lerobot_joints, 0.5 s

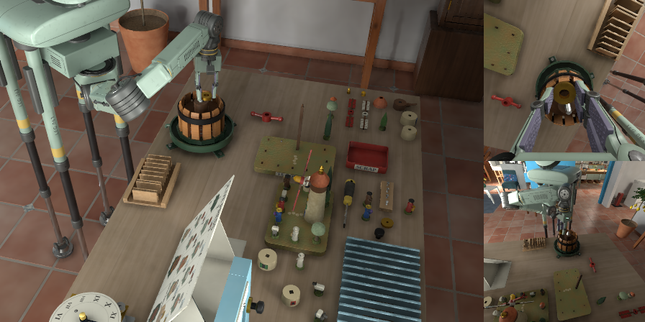R joints 24 115 -63 115 -55 105 138, 498 231 236, -1 -7 -100, -62 -79 6, 36. Torso joints 608. Base. Camera 1572 -804 1251, -49 56 -66, 74 67 2
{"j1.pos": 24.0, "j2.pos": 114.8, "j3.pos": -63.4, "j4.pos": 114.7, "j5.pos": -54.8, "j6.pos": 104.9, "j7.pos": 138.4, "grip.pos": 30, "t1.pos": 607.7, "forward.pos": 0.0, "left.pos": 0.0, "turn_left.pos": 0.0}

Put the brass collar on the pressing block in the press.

{"j1.pos": 20.0, "j2.pos": 115.0, "j3.pos": -61.7, "j4.pos": 121.8, "j5.pos": -54.1, "j6.pos": 98.1, "j7.pos": 141.6, "grip.pos": 24, "t1.pos": 607.8, "forward.pos": 0.1, "left.pos": 0.0, "turn_left.pos": 0.0}
